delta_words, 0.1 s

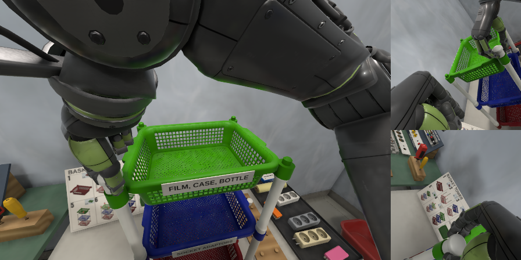R -128 153 143, -1 100 4, -78 -3 63, 21, tips 15 27 124, 24 63 125, 6 64 125, -10 42 56, -22 41 51. L -360 88 145, 24 95 18, -76 30 -57, 0, tips 21 -44 80, 17 -48 124, 6 -44 75, -10 -40 66, -22 -39 59. Base. Head -6 26. Camera 724, 0 44 90, 100 0 0

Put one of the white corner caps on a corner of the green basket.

R right 0 open 13t500490500i500512500m500512500r500500501l500500501 L right 0 tipaway 0t500499500i500500500m500500500r500500500l500500500 B500500500
